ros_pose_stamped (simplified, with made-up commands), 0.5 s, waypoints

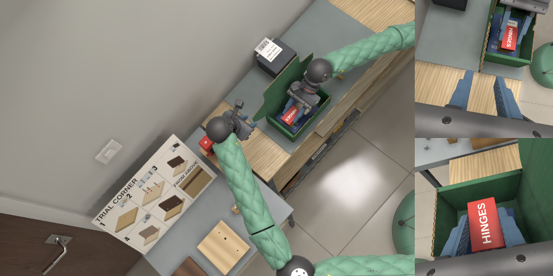R 826 76 78, 13 75 -65, 99 -16 1, 41. L 914 205 208, -9 -52 -85, -98 18 0, 32. Base. Camera 488 527 1751, 32 -12 -94, -81 -55 -21
right_pose: {position: {x: 0.8257, y: 0.0762, z: 0.0781}, orientation: {x: -0.692, y: -0.587, z: -0.322, w: 0.269}}
right_gripper: {position: 0.0412}
left_pose: {position: {x: 0.9137, y: 0.2051, z: 0.2078}, orientation: {x: 0.615, y: -0.740, z: 0.176, w: 0.210}}
left_gripper: {position: 0.0320}
base: {forward: 0.0000, left: 0.0000, turn_left: 0.000}

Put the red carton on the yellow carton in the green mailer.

right_pose: {position: {x: 0.8259, y: 0.0774, z: 0.0613}, orientation: {x: -0.692, y: -0.587, z: -0.322, w: 0.270}}
right_gripper: {position: 0.0542}
left_pose: {position: {x: 0.9139, y: 0.2055, z: 0.2076}, orientation: {x: 0.615, y: -0.740, z: 0.175, w: 0.209}}
